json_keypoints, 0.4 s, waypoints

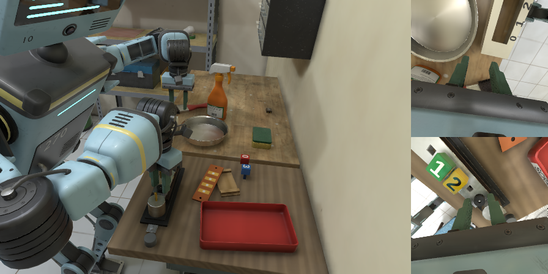R 446 -101 68, 0 -1 -100, 92 -39 0, 29. L 372 294 100, 0 -1 -100, -100 -9 0, 38. Base. Camera 655 -587 563, -16 82 -55, 97 22 4
{"right": {"points": [446.4, -99.8, 188.1, 423.6, -90.9, 68.2, 468.5, -110.1, 68.1]}, "left": {"points": [372.0, 294.1, 219.6, 343.1, 291.0, 99.6, 401.4, 296.1, 99.7]}, "base": [0.0, 0.0, 0.000]}

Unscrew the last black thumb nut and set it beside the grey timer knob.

{"right": {"points": [446.7, -100.0, 188.2, 429.1, -82.9, 68.2, 463.0, -118.0, 68.2]}, "left": {"points": [372.1, 294.3, 219.9, 343.3, 291.1, 99.8, 401.5, 296.2, 99.9]}}
